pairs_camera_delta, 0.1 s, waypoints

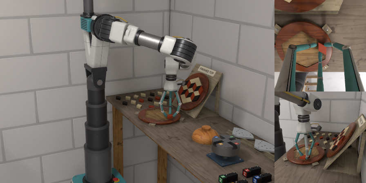R 185 128 2096, 0 95 30, -9 30 -95, 33, tips 0 -22 199, 20 11 199, -20 11 199. Base. Camera 1596, 0 -95 -30

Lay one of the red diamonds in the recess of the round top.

position x=+0 y=+9 z=+3 rotation rx=+0.0 ry=-0.6 rz=+0.2 grip=-14 thumb thumb_x=+0 thumb_y=-1 thumb_z=+0 index index_x=-6 index_y=-1 index_z=-1 middle middle_x=+5 middle_y=-1 middle_z=-1 | base forward=+0 left=+0 turn_left=+0.0
